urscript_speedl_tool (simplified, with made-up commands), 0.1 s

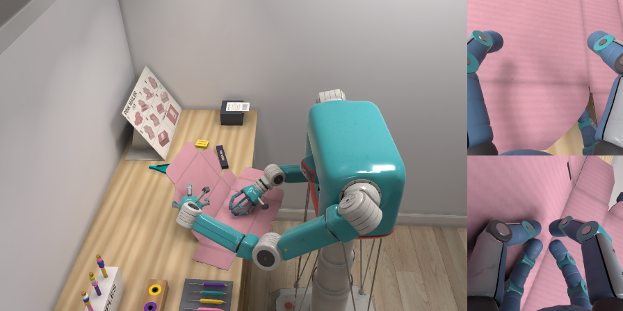R -65 1324 1247, -78 50 -39, -63 -62 46, 16, tips 0 -15 123, 15 0 123, 0 15 123, -13 0 123. L -221 1217 1199, -9 53 84, 100 3 9, 101, tips 0 57 123, 57 0 123, 0 -57 123, -57 0 123. Base. Camera 2196, -3 64 77, 100 5 0

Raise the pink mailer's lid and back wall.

right: speedl(in_tool([0.000, 0.000, 0.000, 0.00, 0.00, 0.00]), a=5)
right: rq_move(216)
right: set_thumb([0.000, 0.000, 0.000])
right: set_index([0.000, 0.000, 0.000])
right: set_middle([0.000, 0.000, 0.000])
right: set_ring([0.000, 0.000, 0.000])
left: speedl(in_tool([0.018, 0.101, -0.050, -0.09, -0.08, 0.87]), a=5)
left: rq_move(51)
left: set_thumb([0.000, 0.000, 0.000])
left: set_index([0.000, 0.000, 0.000])
left: set_middle([0.000, 0.000, 0.000])
left: set_ring([0.010, 0.000, -0.004])
set_base([0.000, 0.000, 0.00])
